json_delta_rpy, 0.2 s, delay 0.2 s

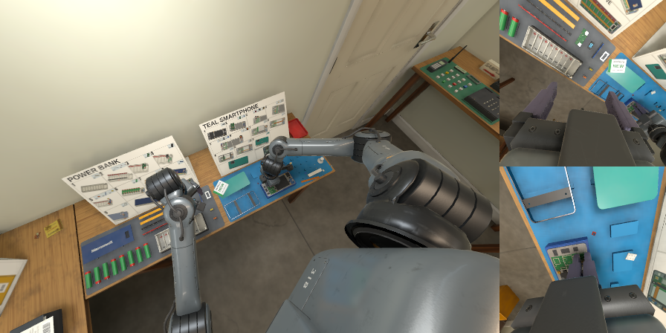R 309 -337 37, 0 0 -100, 91 -42 0, 8. L 462 -30 241, 0 0 -100, 0 -100 0, 94. Base. Head -52 66. Camera 197 -47 902, 25 -32 -91, -79 -62 0

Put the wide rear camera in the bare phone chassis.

{"right": {"grip": 0.15}}
